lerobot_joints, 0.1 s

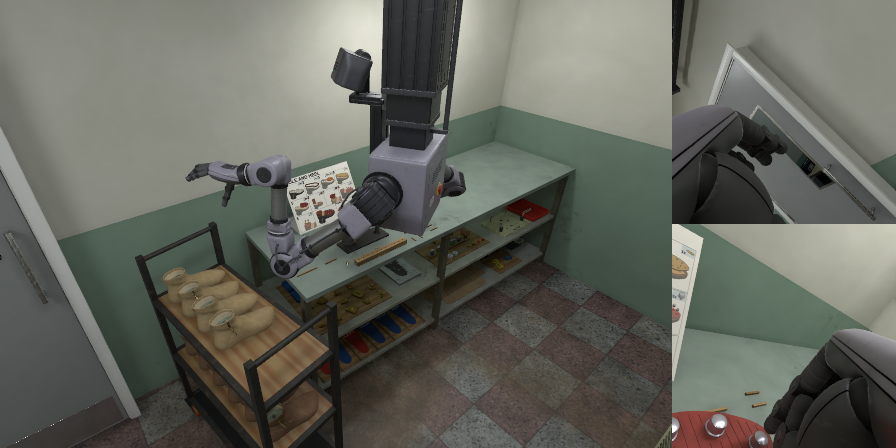R joints -33 41 110 -22 -82 109, 286 -584 219, 12 -33 -94, 15 -93 34, 0, tips 21 44 80, 20 47 125, 5 43 75, -11 40 66, -27 38 59. L joints 44 12 138 1 -105 0, 514 339 673, 63 20 -75, -77 -1 -64, 96, tips 15 12 123, 26 -105 124, 5 -106 125, -16 -106 122, -40 -102 103. Torso joints 658. Base. Camera -308 1156 1232, 38 -75 -54, -90 -43 -3
{"right_j1.pos": -32.6, "right_j2.pos": 41.2, "right_j3.pos": 110.4, "right_j4.pos": -22.5, "right_j5.pos": -82.2, "right_j6.pos": 108.9, "right_grip.pos": 0, "right_thumb_x.pos": 20.9, "right_thumb_y.pos": 44.1, "right_thumb_z.pos": 80.2, "right_index_x.pos": 20.4, "right_index_y.pos": 47.2, "right_index_z.pos": 124.6, "right_middle_x.pos": 5.0, "right_middle_y.pos": 43.4, "right_middle_z.pos": 74.8, "right_ring_x.pos": -11.3, "right_ring_y.pos": 40.3, "right_ring_z.pos": 66.2, "right_little_x.pos": -27.1, "right_little_y.pos": 37.7, "right_little_z.pos": 59.4, "left_j1.pos": 43.9, "left_j2.pos": 12.4, "left_j3.pos": 138.0, "left_j4.pos": 0.6, "left_j5.pos": -105.1, "left_j6.pos": 0.3, "left_grip.pos": 100, "left_thumb_x.pos": 15.0, "left_thumb_y.pos": 12.0, "left_thumb_z.pos": 123.1, "left_index_x.pos": 25.9, "left_index_y.pos": -105.4, "left_index_z.pos": 124.4, "left_middle_x.pos": 5.0, "left_middle_y.pos": -106.2, "left_middle_z.pos": 125.3, "left_ring_x.pos": -16.1, "left_ring_y.pos": -106.3, "left_ring_z.pos": 121.7, "left_little_x.pos": -39.7, "left_little_y.pos": -102.0, "left_little_z.pos": 103.2, "t1.pos": 658.1, "forward.pos": 0.0, "left.pos": 0.0, "turn_left.pos": 0.0}

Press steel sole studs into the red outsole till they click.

{"right_j1.pos": -30.6, "right_j2.pos": 39.5, "right_j3.pos": 109.8, "right_j4.pos": -23.4, "right_j5.pos": -82.4, "right_j6.pos": 106.8, "right_grip.pos": 0, "right_thumb_x.pos": 21.6, "right_thumb_y.pos": 43.7, "right_thumb_z.pos": 80.2, "right_index_x.pos": 20.6, "right_index_y.pos": 47.6, "right_index_z.pos": 124.4, "right_middle_x.pos": 5.0, "right_middle_y.pos": 43.4, "right_middle_z.pos": 74.7, "right_ring_x.pos": -11.0, "right_ring_y.pos": 40.2, "right_ring_z.pos": 67.0, "right_little_x.pos": -27.0, "right_little_y.pos": 37.9, "right_little_z.pos": 59.4, "left_j1.pos": 43.9, "left_j2.pos": 12.4, "left_j3.pos": 138.0, "left_j4.pos": 0.6, "left_j5.pos": -105.0, "left_j6.pos": 0.3, "left_grip.pos": 100, "left_thumb_x.pos": 15.0, "left_thumb_y.pos": 12.0, "left_thumb_z.pos": 123.1, "left_index_x.pos": 25.9, "left_index_y.pos": -105.4, "left_index_z.pos": 124.4, "left_middle_x.pos": 5.0, "left_middle_y.pos": -106.2, "left_middle_z.pos": 125.3, "left_ring_x.pos": -16.1, "left_ring_y.pos": -106.3, "left_ring_z.pos": 121.7, "left_little_x.pos": -39.7, "left_little_y.pos": -102.0, "left_little_z.pos": 103.2, "t1.pos": 658.1, "forward.pos": 0.0, "left.pos": 0.0, "turn_left.pos": 0.0}
